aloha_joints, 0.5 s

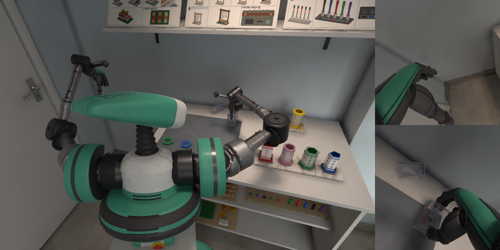R joints 122 64 -105 86 69 -62 50, 668 -399 76, -1 0 -100, 94 -35 0, 48, tips 15 15 124, 24 77 125, 6 77 125, -10 40 63, -21 40 57. L joints 105 43 -42 73 58 -98 15, 669 328 286, 0 0 -100, -100 0 0, 96, tips 15 12 123, 21 -106 124, 4 -106 125, -13 -107 122, -28 -104 102. Torso joints 115. Base. Camera -386 -146 784, 81 2 -59, -1 -100 -5
[1.840, 0.752, -0.731, 1.272, 1.011, -1.708, 0.269, 1.00, 0.015, 0.012, 0.123, 0.021, -0.106, 0.124, 0.004, -0.106, 0.125, -0.013, -0.107, 0.122, -0.028, -0.104, 0.102, 2.125, 1.109, -1.839, 1.506, 1.201, -1.076, 0.873, 0.50, 0.015, 0.015, 0.124, 0.024, 0.077, 0.125, 0.006, 0.077, 0.125, -0.010, 0.040, 0.063, -0.021, 0.040, 0.057, 0.115, 0.000, 0.000, 0.000]

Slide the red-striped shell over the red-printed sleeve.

[1.839, 0.752, -0.731, 1.274, 1.011, -1.708, 0.271, 1.00, 0.015, 0.012, 0.123, 0.021, -0.106, 0.124, 0.004, -0.106, 0.125, -0.013, -0.107, 0.122, -0.028, -0.104, 0.102, 2.193, 1.180, -1.860, 1.589, 1.212, -1.116, 0.864, 0.34, 0.016, 0.037, 0.120, 0.023, 0.065, 0.123, 0.005, 0.065, 0.122, -0.010, 0.041, 0.057, -0.021, 0.040, 0.053, 0.115, 0.000, 0.000, 0.001]
